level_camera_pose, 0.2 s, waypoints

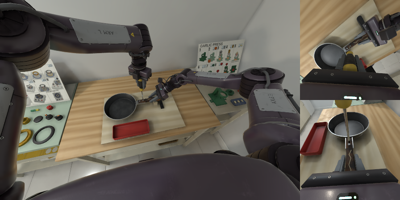R 6 563 426, -75 64 -16, -21 0 98, 29. L -50 416 415, 0 100 1, 87 0 -49, 29. Base. Camera 633, 0 80 60, 100 0 0
R501641357425564484479500598029 L487604354500600501587500451029 B500500500

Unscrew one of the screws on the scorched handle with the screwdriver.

R502641357425564484479500598000 L488604354501600500557500418000
